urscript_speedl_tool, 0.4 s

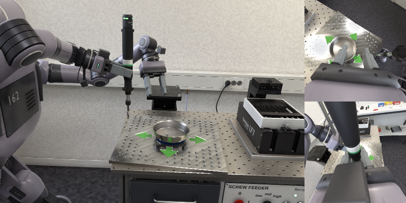R -80 236 895, 93 32 20, 22 -2 -98, 33. L 28 327 946, 20 77 -60, -94 -1 -33, 49. Camera 526, 1 36 93, 100 -3 0

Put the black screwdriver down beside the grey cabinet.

speedl(in_tool([0.000, 0.000, 0.000, 0.00, 0.00, 0.00]), a=5) # right
rq_move(192) # right
speedl(in_tool([0.081, 0.122, -0.188, -0.17, 0.57, 0.14]), a=5) # left
rq_move(105) # left
